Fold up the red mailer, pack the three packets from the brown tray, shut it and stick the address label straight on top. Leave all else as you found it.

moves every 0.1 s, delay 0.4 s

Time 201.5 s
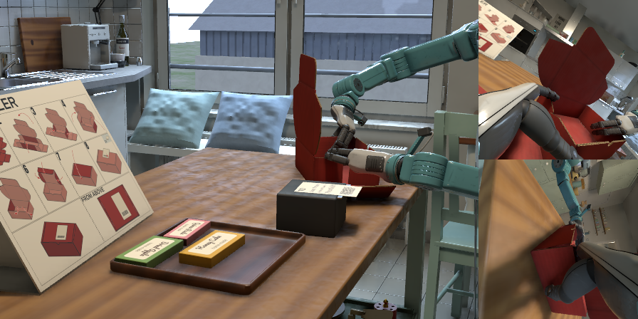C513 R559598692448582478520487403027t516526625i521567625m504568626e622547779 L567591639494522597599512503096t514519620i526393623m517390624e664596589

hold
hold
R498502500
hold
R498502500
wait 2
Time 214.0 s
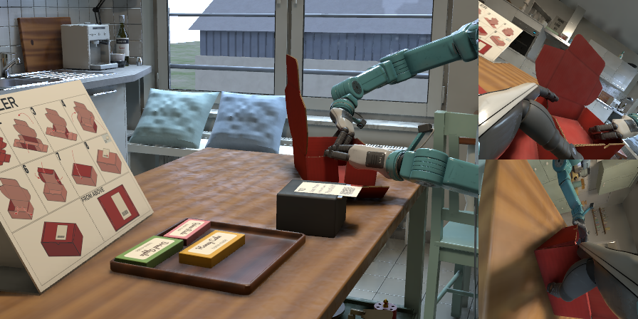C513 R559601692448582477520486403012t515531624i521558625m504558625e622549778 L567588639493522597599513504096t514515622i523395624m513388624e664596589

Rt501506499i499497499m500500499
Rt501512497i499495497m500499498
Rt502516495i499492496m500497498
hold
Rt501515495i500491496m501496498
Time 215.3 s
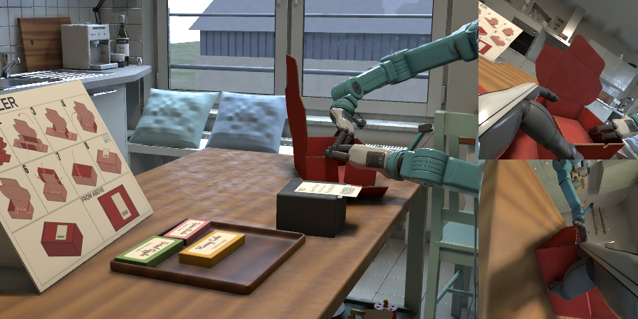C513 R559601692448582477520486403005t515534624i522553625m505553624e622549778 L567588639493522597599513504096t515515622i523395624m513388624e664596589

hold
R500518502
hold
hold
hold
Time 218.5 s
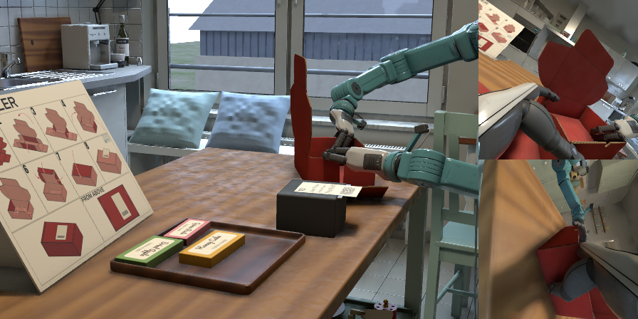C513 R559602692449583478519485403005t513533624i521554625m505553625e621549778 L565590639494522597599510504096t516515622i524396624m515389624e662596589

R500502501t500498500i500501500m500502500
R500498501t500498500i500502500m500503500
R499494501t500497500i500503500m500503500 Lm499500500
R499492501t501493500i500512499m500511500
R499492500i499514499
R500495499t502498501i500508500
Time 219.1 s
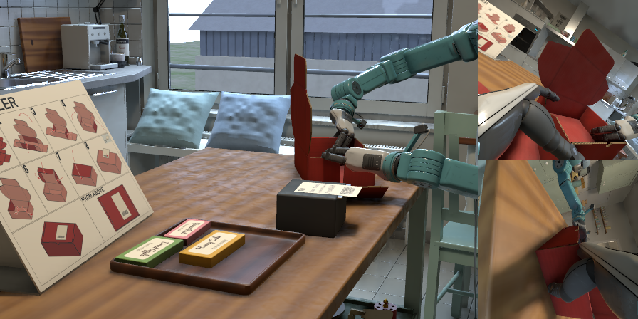C513 R559601692449583478520487403009t513531624i521556626m505555625e622548778 L565590639494522597599510504096t516516622i524396624m516389624e662596588

Rm500503500
hold
R499501500i500499500
Rt500498500i500501500m500503500 L500505500
Rt500492500i500507500m500508500 L503506501501498497500
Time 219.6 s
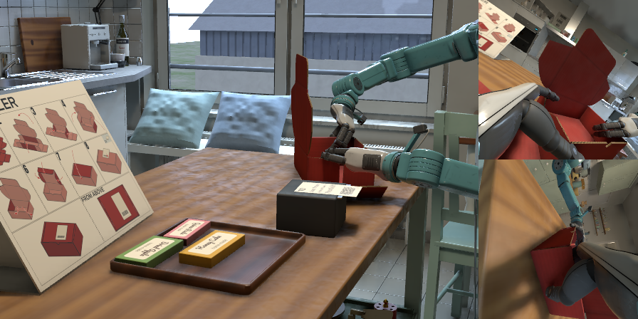C513 R559598692447582478521487403028t515525624i521569625m505567625e622547779 L565590639494522597599509504096t516516622i525396624m516388624e662596588

R499501500t500488500i500512500m500512500 L507506501501496497500
L509506502500496497500
R499501500500500499500 L509506502500496497500e516501499
R499500499502502493500 L510506502501495497500e517500496
R498499499505504487500 L510505502501495498500e516500496
R497498499506505484500 L506502502
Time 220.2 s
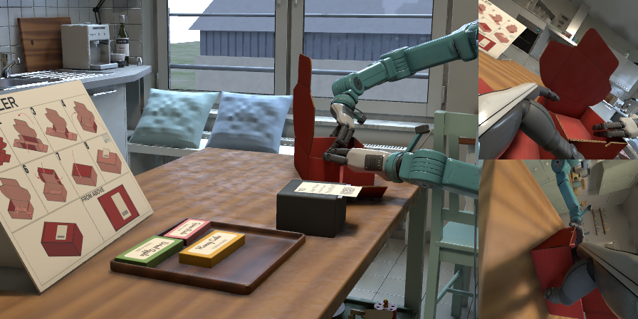C513 R559598692447582477521487403045t515517625i521577625m505577625e622547779 L566590639491522597599509508096t516516622i524395624m516386623e666597589

R497499499506505483500 Lm500502501
R497499499506504483500
R497499499506504484500
R497499499506505484500
R497499499506505484500
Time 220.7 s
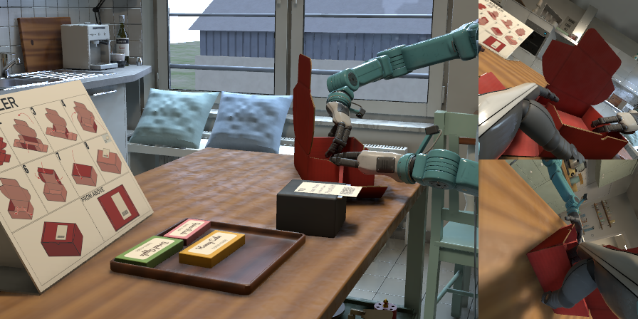C513 R558598692463592485513489401051t515514625i521580625m505580625e616544775 L570592640485522596599507514096t516516622i522397624m514386623e672597588

R498500498506504485500e486493482
R498501498505503487500
R498503497504502492500
R500506497503501497500
R500506497503500500500
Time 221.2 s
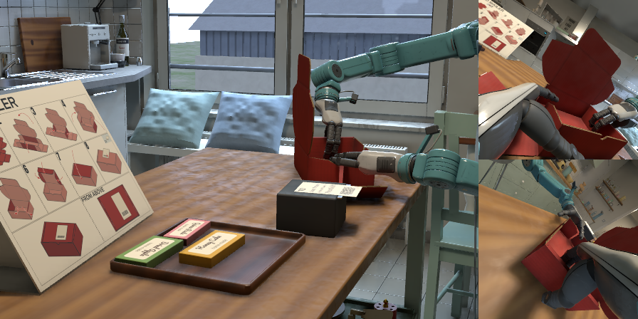C513 R558597692491600497503497400051t515514625i521580625m505580625e609541766 L570592640485522596599507514096t516516622i522397624m514386623e672597588

R500506496503500501500
R500506495503500501500
R500506495
R500506495501500500500
R500507495501500500500
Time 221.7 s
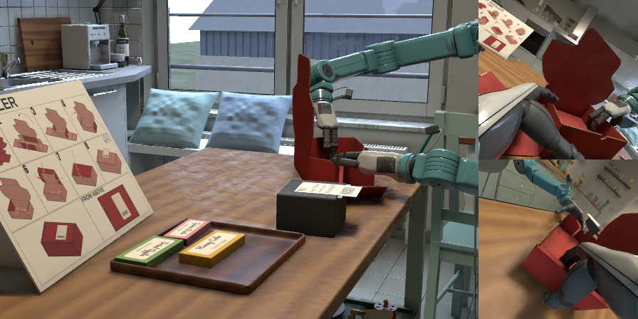C513 R558599691501600504501504400051t515514625i521580625m505580625e606541761 L570592640485522596599507514096t516516622i522397624m514386623e672597588

R500508496501500500500
R501510498
R501510500
R500510501i499504501m499502501
Ri499505501
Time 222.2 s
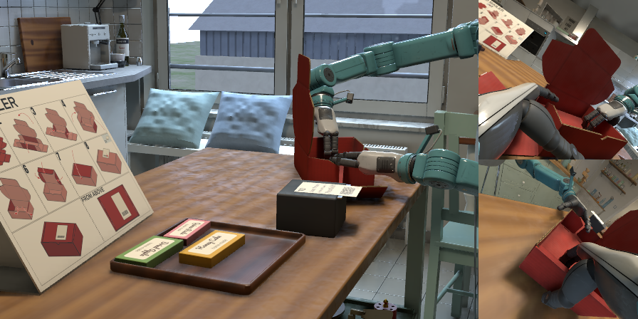C513 R558602688500600506500506400050t515514625i522578625m505579625e604542758 L570592640485522596599507514096t516516622i522397624m514386623e672597588

Ri499506501
Ri499507501m500503501
Ri499508501m500504501
hold
Ri499509502m500504502 L498501499
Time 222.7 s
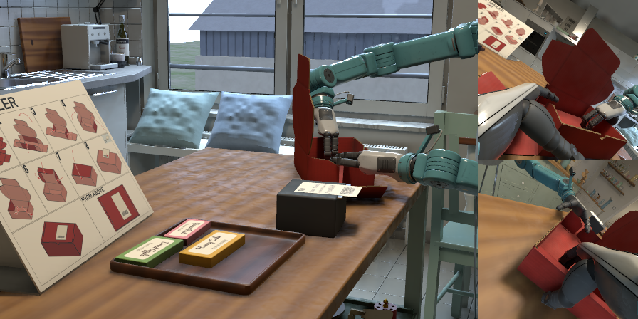C513 R558602688500600505501505400048t515514625i521576625m504578625e605542758 L570592640485522596599507514096t516516622i522397624m514386623e672597588

Ri499510501
Rm500504502
Ri499511500
Rm499504501
R501509500i499511500m499505501 L502500500
R501505500 L507500500
R500504500i500510500 L511501500
R500504500 L511501501
L510500501
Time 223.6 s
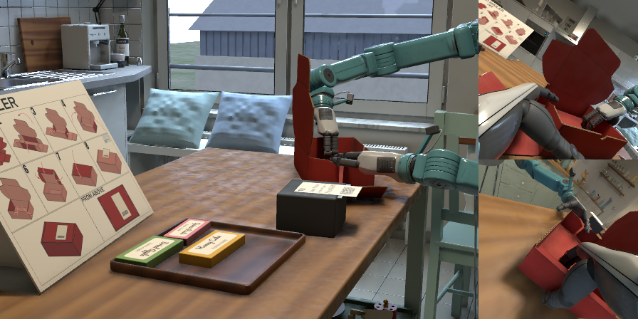C513 R558602688500600505501505400050t515514625i521579625m504579625e605542759 L571592640485522596599507514096t516516622i522397624m514386623e672597588

Ri500503501 L510500501
Ri501501501 L509501501
Ri501500501 L509501501
Ri500498500 L507501501m500502501
Ri500497499m500501500
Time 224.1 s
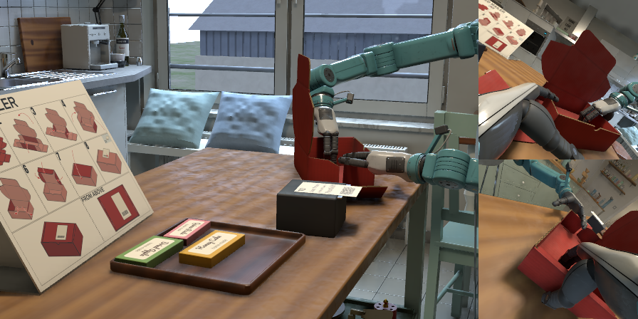C513 R558602688500600506500506400055t515513625i520586626m504581626e605542759 L576591640485522596599507514096t516516622i522396624m514385623e678597587

Ri500496499 Li499500500m499502501
Ri499495499m501500500 Li499500500
Ri499495500
Rm500500501 L502501500t500489503i499507501m490515502
Ri500497500m500499501 L504501501
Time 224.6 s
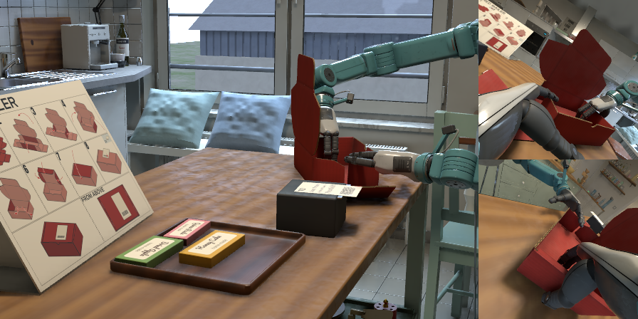C513 R558602688500600506500506400055t515513625i522584625m504582625e604542758 L579591640485522596599507514096t516516622i522395624m515384623e681597587

L505502501i499505501
L506503501t500494501i500503501m495504502
L505497501t500489502i500507502m496505502
Ri500501500m499500500 L502485501t500484502i500511502m497507502
R500506501 L497477498498502499500t500481501i499513501m498510502
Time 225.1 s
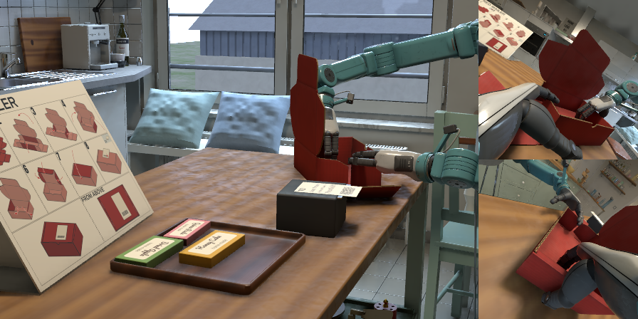C513 R558602688500600506501506400051t515513625i521579625m505581625e604542758 L580591640484522596599508514094t516506624i521402625m508393624e682597587

R500509501 L494476494493506501500t500483500m499508501
R500510501m499500501 L492482491490510503500t499515498i500489498m499503499
R500510502i500502501 L492488490488512504500
Rt500501499 L491492489487512504500
Ri500503501m499501501 L491494489486512503500m500499500
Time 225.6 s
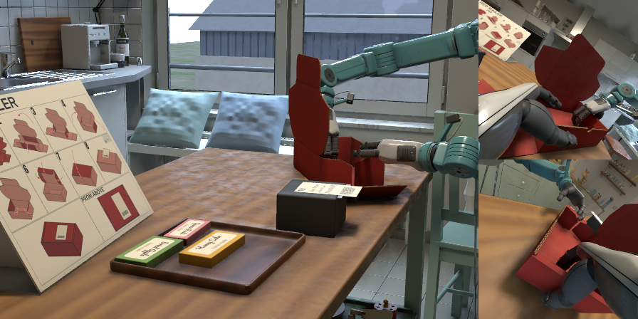C513 R558602688500600505500505400051t515513625i521578625m504580625e605542758 L581583640488526596599508510060t516484626i521416627m504402626e678596584

Ri500504501 L491494489486512503500
Rm499502501 L491494490486513504500
Ri500505500 L491494490487513504500
L491494490487512504500
Rt500500501i500505500 L490495490487512504500
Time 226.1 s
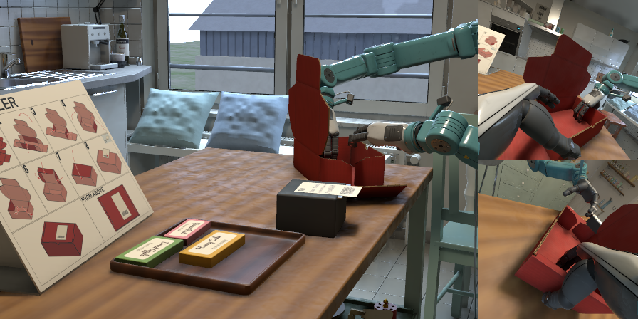C513 R558602688500600505501505400049t515514624i521578625m504579625e605542758 L577579634506548588598515485087t515504625i521402625m504402625e662589570

Ri500506501 L490496490487512505500
Rm499502501 L490496490487512506500
L490496491487513506500
Rt501500500i500506500 L489497491488513507500
L489498491488512507500
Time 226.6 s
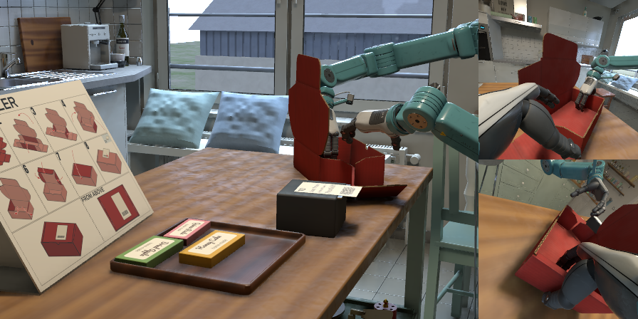C513 R558602688500600505501505400050t515514624i521578625m504579625e605542758 L573577628519568570590516460087t515504625i521402625m504402625e647580564

Ri500507500 L489499492488512507500
Rm500502501 L489499492489512508500
L489500493490513509500
L489501493490513509500
Ri500507501 L488501493490512509500
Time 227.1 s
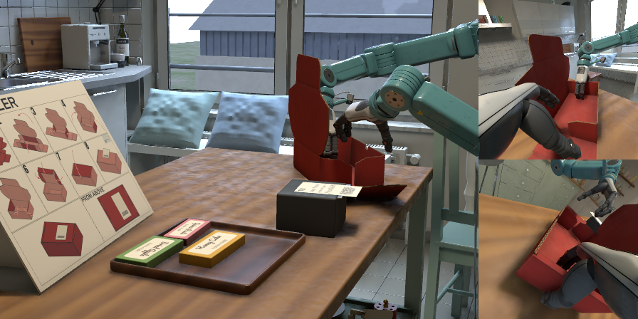C513 R558602688500600505501505400051t516514625i521579625m504580625e605542758 L569576623523585548576515437087t515504625i521402625m504402625e635571563

Rt499500500 L488501493490512510500
L489502493490513510500
Ri500508501 L489502493491513510500
Rm500501501 L489503494491513510500
Ri500508500 L488503494491513510500
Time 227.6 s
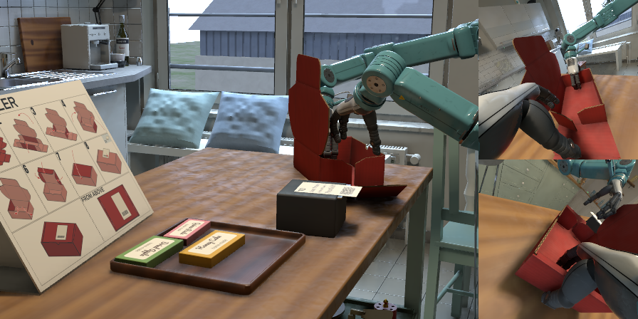C513 R558602688500600505501505400051t516514625i521579625m504580625e605542759 L563577618516595527556514418087t515504625i521402625m504402625e627565564

Rm500501501 L488502494491513510500
L489502494491513511500
L489502495492512511500
Ri499508500 L489502495492512510500
L491502496493510508500
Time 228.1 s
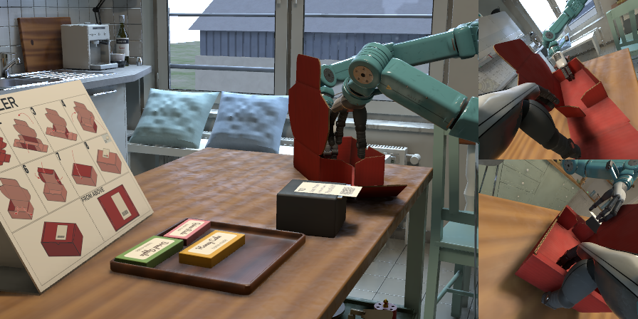C513 R558602688500600505500505400051t515514625i521579625m504580625e605542759 L557578614502600509532508406087t515504625i521402625m504402625e622559566

hold
L497501499499501501500
hold
Rt500500499i500505500 L499501500
hold
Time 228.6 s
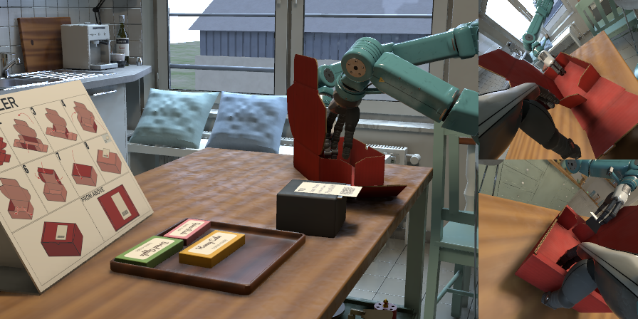C513 R558602688500600504500504400052t515514625i521581625m504580625e605542759 L552578612487599498514500401088t515504625i521402625m504401625e620557567

Ri500505501 L503508501500498500500m500501500
Ri500504501 L509519502500496500500
Rt500500501 L512527504500495500500
L511528507500495500500
L508523511
Ri500504500 L504515516
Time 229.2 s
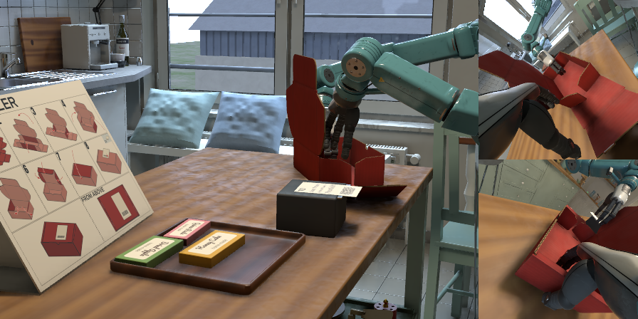C513 R558602688500600504500504400052t515514624i521581625m504580625e605542759 L553580612487599498516500401087t515504625i521402625m504402625e622559566

Ri500503500 L501508520500499499500
L500504522500497499500m500499500
L498501523501494500500
L496501522501489500500
L494501521500485500500
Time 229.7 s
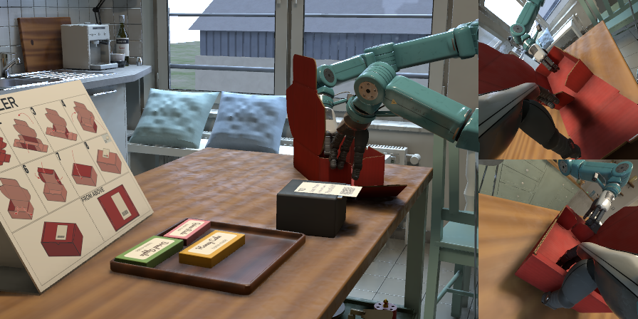C513 R558602688500600504500504400052t515513625i521581626m504580626e605542759 L558591618487599497521500402087t515504625i521402625m504403625e626566567

Ri501502500 L491500519500484500500m500498500
Rt501501499m499503500 L493498511500489500500
L500493499500500500500
L506487490500508500500
Ri500501501 L507482484500511500500
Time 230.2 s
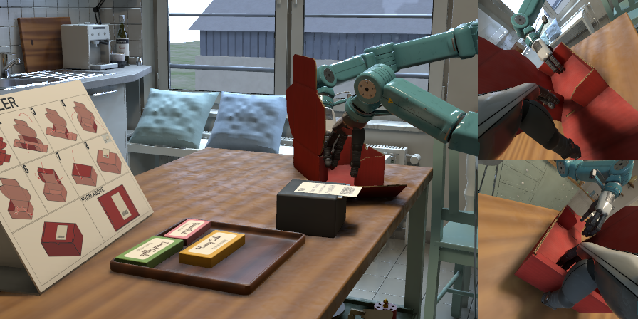C513 R558602688500600504500504400052t515513625i521581625m504579625e605542759 L557592629488599495539500408087t515504625i521402625m504403625e625568573

Rm500502501 L506478481500512500500
Ri500501501 L505476479500513500500
Rt499500501i500501501 L504478481504509500500m500501500
Ri500500501 L504483484512503499500
Rt499500501m500501501 L505487487517498499500
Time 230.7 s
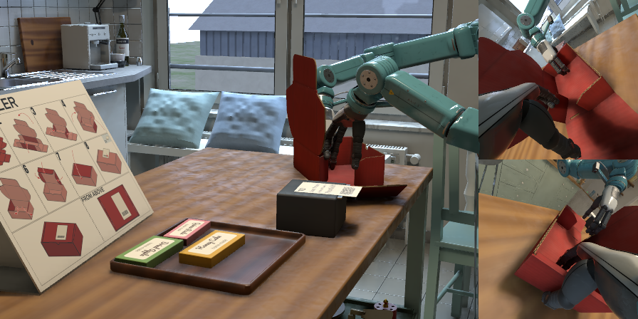C513 R558602688500600504500504400051t516514624i521581625m504580625e605542758 L558585626488599496533500406088t515504625i521402625m504401625e624565569

L505489487519496499500
L505490487519496500500
L505491486519496500500
Ri500500499 L505493485520496499500
Rm501500500 L505495483520496499500
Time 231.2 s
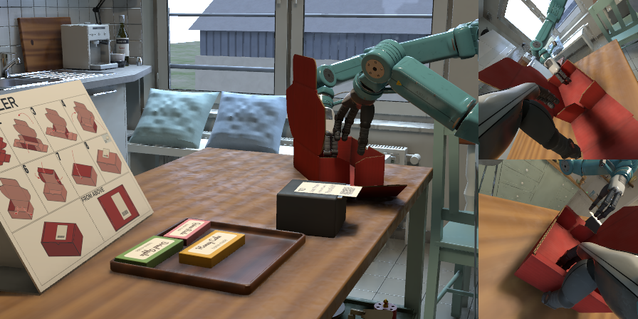C513 R558602688500600504500504400052t515514625i521580626m504581626e605542758 L561575618488598514526517405087t515504625i521402625m504402625e629565563

L505499482519496500500
Rt500500499 L505502480519496501500
L504508478519496502500
L504514476519496502500
Ri499500501 L504519474519496503500
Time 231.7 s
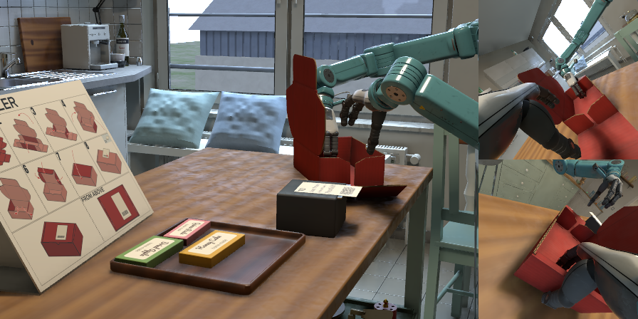C513 R558602687500600504500504400051t515514625i522580625m504580625e605542758 L564570611486587547533549419087t515504625i521402625m504402625e640571559

L504523472519496503500
Rt501500500 L503520478514497503500
Rm500500501 L501511490507499501500
hold
hold
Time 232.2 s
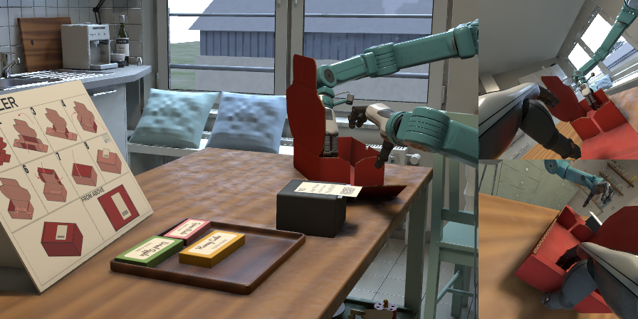C513 R558602688500600504500504400052t515514624i521580625m504580625e605542758 L566575599478565573535575444087t515504625i521402625m504402625e650580563

Rt500501501
Ri499500500
L498507505499500501500
L498519514
L497527521499500501500
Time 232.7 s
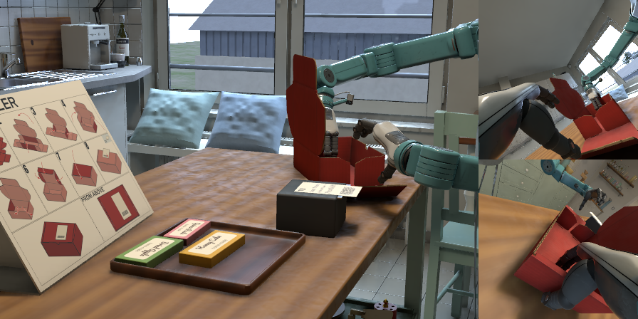C513 R558602687500600504500504400051t516513624i521580626m504580625e605542758 L567579595476557579535581452087t515504625i521402625m504402625e650581564

L496525523
L496520523500500501500
L495517523
L495513523
Rt499500499i500499500 L496507522
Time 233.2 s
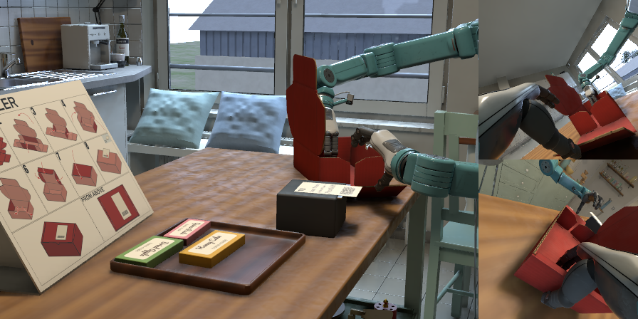C513 R558602687500600504500504400051t515514625i521580625m504580625e605542758 L566587601475557578534581451087t515504625i521402625m504402625e651585569

L496502520
L496500519
L496496518501500500500
Rt500501500 L496490516503499501500t501500500
L497484515507499503500
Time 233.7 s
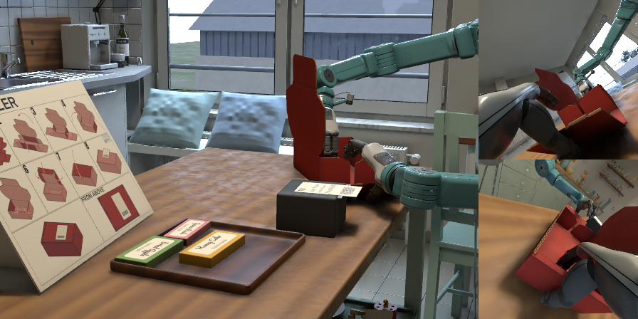C513 R558602687500600504500504400051t515514624i521580625m504580625e605542758 L565593613475557578533581452088t515505624i521402625m504402625e650588575

L498480514512498505500t502496501
L498479513514498506500t502495501
Rt500501501i500500501 L498480515513498506500t502494501
L498483517511498505500t502494501
L498487517510498504500e502504511
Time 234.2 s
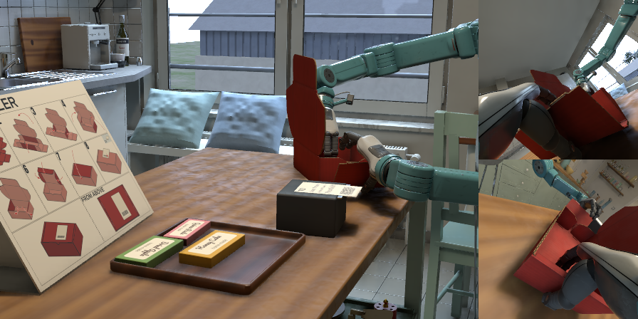C513 R558602687500600504500504400051t515514624i521579625m504579625e605542758 L563588622473551582531585457091t514508624i521402625m504402625e650590581

Rt501501500m500501500 L497491516509499504500t501496501e501502505
L497494514507499503500t501496501e500501506
L498496511505499502500e500502507
L499498506t501496501e500501504
Ri500500499 Le500501501
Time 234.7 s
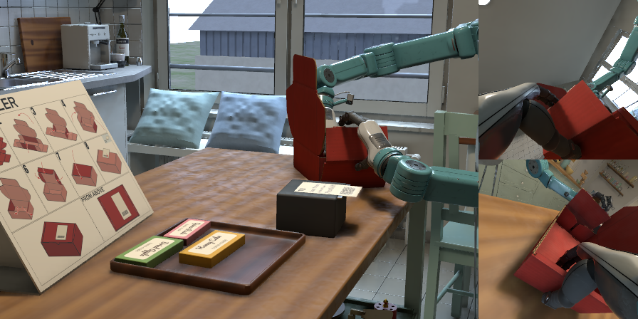C513 R558602687500600504500504400051t515514625i521580626m504580626e605542758 L563578630466531589524594477088t515505624i521402625m504402625e651593588

hold
hold
L492502501499501500500t500496500i500506500m500505500e492495494
Ri500499501 L486504501496502499500
L487505502492503498500i500506500m500505500
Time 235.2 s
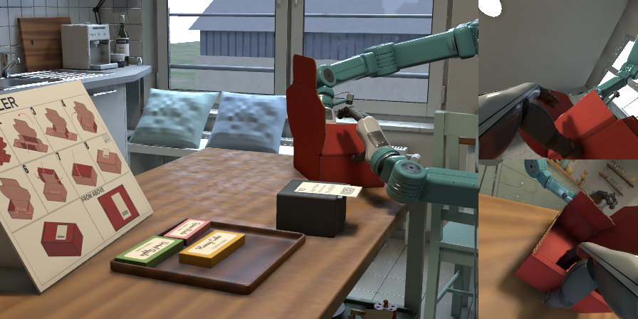C513 R558602687500600504500504400051t515514625i521580625m504580625e605543758 L562576633465525590522596482086t515503625i521402625m504402625e651593589

Rt500500499 L494506504489504497500t499496500i500506500m500505500
L498506505488504497500i500506500m500505500
L498506506488504497500t500497500i500506500m500505500
Rm499500501 L498506506486504497500t500497500i500506500m500505500
L498507506485504496500t500497500i500506500m500505500
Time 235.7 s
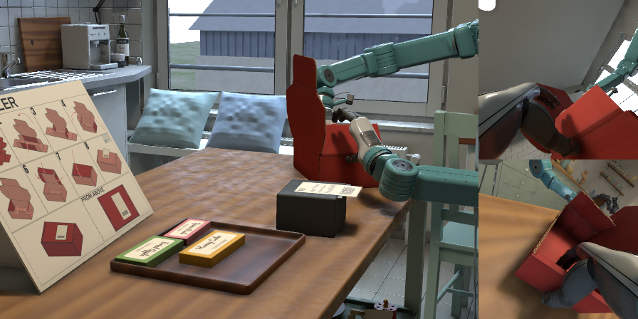C513 R558602688500600504500504400051t515514625i521580625m504580625e605542758 L559578634468533589523594474076t516500625i521409625m504407625e646589585

Rt500500501 L499507506485504496500t500497500i500505500m500505500
L499507505486504496500t500501500i500505500m500505500
L499508505485504497500i500505500m500505500
L499507504485504497500i500505500m500505500
Rt500501500 L499507504485504497500i500505500m500505500
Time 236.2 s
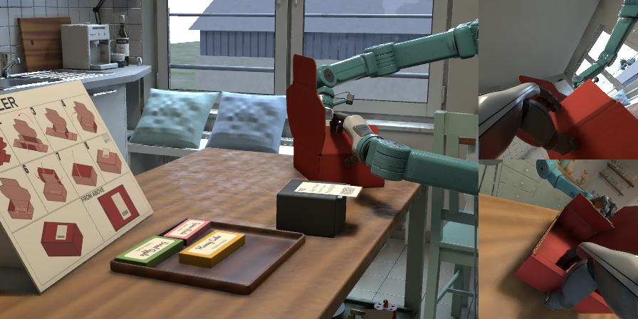C513 R558602687500600504500504400051t515514624i521580625m504580625e605542758 L559582636477556580525583449063t515495625i521418625m504415625e641585578

L499507503484504497500i500505500m500505500
L500508503484504497500i500501500m500501500
L500508502486504498500t501496500i500501500m500501499
L500508502487504498500t501493500i500503499m500501499
Rm500501501 L500507502487503499500
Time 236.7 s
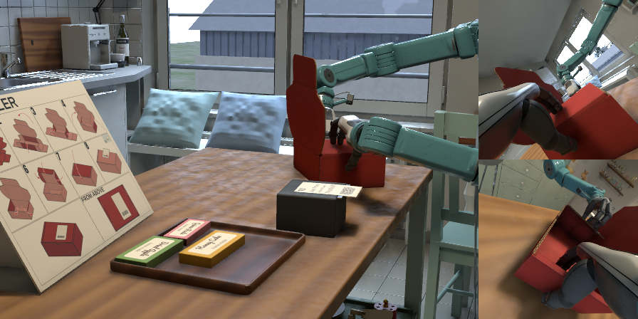C513 R558602687500600504500504400051t515513625i521580625m504580625e605542758 L559586638486576563524564427057t515496625i521425625m504421626e635579574

L501508502486503501500t500494500i500505500m500504500
L502508501486503504500t500495500i500506500m500504500
Rt500501500 L502507500488502508500t500496500i500506500m500505500
L502507500490500510500t500495499i500506499m500505500
L502508500491500511500t500495499i500506499m500505500
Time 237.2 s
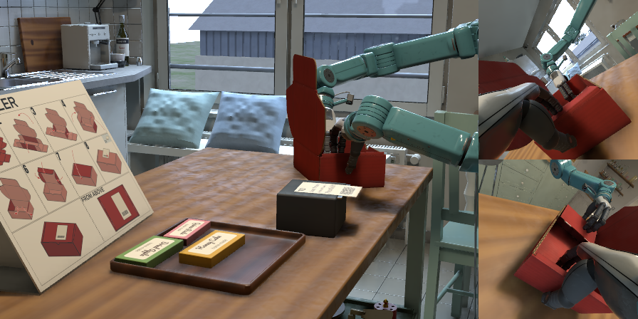C513 R558602687500600504500504400051t515514625i521580625m504580625e605542758 L560590638491590542520543412049t516490625i521427625m504423625e630573573

L503508499492500512500t500496500i500506500m500504500
L503508498493499512500t500496500i500506500m500504500
L502508498494499511500t500496500i500507500m500504500
L502507498496499512500t500494499i500508498m500504499e513503491
Rt499501499 L502508497497500513500t500493499i500509498m500505499
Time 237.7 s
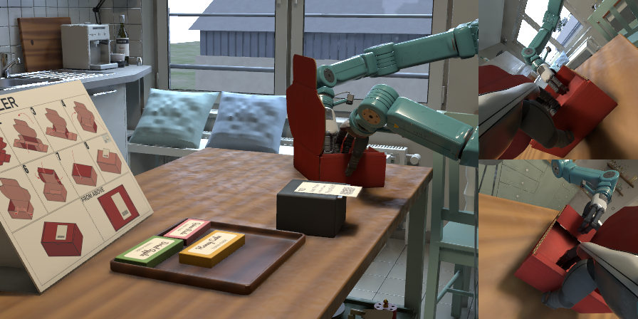C513 R558602687500600504500504400051t515514625i521580625m504580625e605542758 L560594638476594524513528405035t516482624i520433625m504431625e632574569

L502509496498501513500t500493499i500510498m500504500
L502510496498501512500t500494499i500510498m500503500
L502510496498501511500i500510497
L501510496499500509500m500502499
L500508496499500505500
